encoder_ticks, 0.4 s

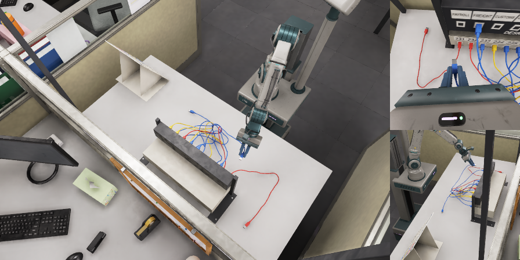R joints -33 12 -15 120 -3 17 12, 553 156 199, 52 10 -85, 18 -98 -1, 13. Torso joints 498. Base. Camera 1088 348 1431, -35 -33 -88, -63 77 -4
1674,2185,1877,3413,2009,2241,2182,13,498,0,0,2048

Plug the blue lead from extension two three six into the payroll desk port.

1626,2275,1806,3283,1975,2307,2329,0,498,0,0,2048
